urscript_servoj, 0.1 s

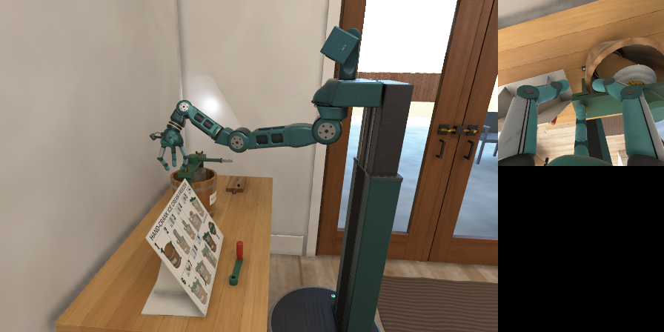R joints 12 72 50 33 -97 134, 691 -64 282, -1 0 -100, -69 -72 1, 48, tips 0 -30 152, 26 15 152, -31 18 154. Torso joints 561. Base. Camera 295 1113 710, 6 -94 -33, -100 -7 1
servoj([0.2017, 1.2561, 0.8747, 0.5788, -1.6949, 2.3364])
rq_move(173)
set_thumb([0.000, -0.030, 0.152])
set_index([0.026, 0.015, 0.152])
set_middle([-0.031, 0.018, 0.154])
set_torso([0.561])
set_base([0.000, 0.000, 0.0000])

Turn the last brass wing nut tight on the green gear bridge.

servoj([0.2395, 1.2066, 0.9929, 0.6007, -1.7653, 2.3438])
rq_move(182)
set_index([0.026, 0.016, 0.152])
set_middle([-0.024, 0.014, 0.152])
set_base([0.000, 0.000, -0.0003])
